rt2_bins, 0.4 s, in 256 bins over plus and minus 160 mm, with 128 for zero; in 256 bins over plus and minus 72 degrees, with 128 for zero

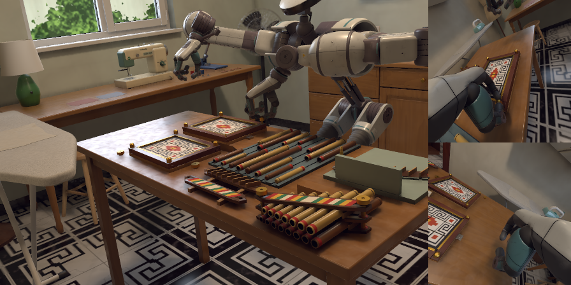R 663 -216 977, 1 0 -100, 100 0 1, 10, tips 24 37 133, 26 80 135, 9 54 93. L 587 158 845, 0 0 -100, -70 71 0, 2, tips 24 -42 133, 27 -72 136, 8 -55 81. Base. Camera 1543 1336 1265, -50 -81 -31, -82 56 -10

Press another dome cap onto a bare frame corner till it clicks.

0 128 128 128 128 128 128 234 128 128 128 128 128 128 128 128 128 128 128 124 128 128 128 255 128 128 128 128 128 128 128 128 128 128 128 128
